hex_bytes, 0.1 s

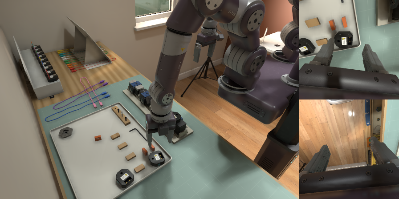R 281 436 915, 0 100 0, -82 0 -57, 94. L 38 557 461, 0 100 1, 98 0 21, 66. Base. Camera 657, 0 62 79, 100 0 0

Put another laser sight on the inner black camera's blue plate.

8008008008008008000007C57C18A58028007594D6800800800
